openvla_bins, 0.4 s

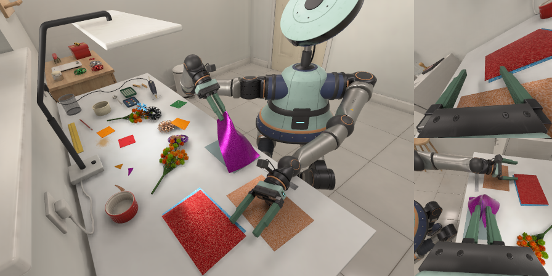R 60 -79 787, 49 86 -11, -82 42 -38, 12. L 101 230 578, -67 62 -41, -55 -4 84, 80. Camera 1319, -11 -78 -61

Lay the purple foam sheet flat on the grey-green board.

118 146 167 128 128 128 39 128 128 128 128 128 128 255
